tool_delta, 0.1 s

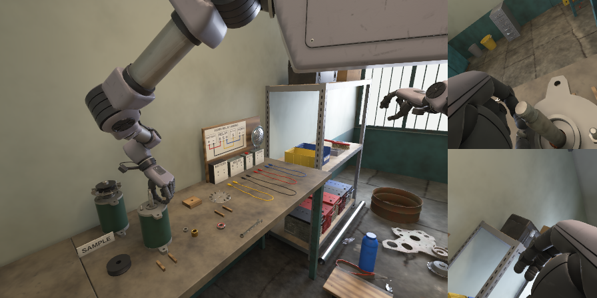R 592 128 792, -7 65 76, -6 -76 64, 36, tips 15 22 124, 23 73 126, 5 73 125, -11 40 66, -27 38 59. L -247 404 704, 0 100 -1, -91 0 42, 3, tips 15 -34 108, 22 -59 109, 5 -43 74, -11 -40 66, -27 -38 59. Base. Camera 556, -2 29 96, 100 6 0

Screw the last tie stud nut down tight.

R499500500500500500501t500500500i500500500r500500499l500500500 L499500500500499482498t501496500i500504500m500500500r500500500l500500501 B500500500
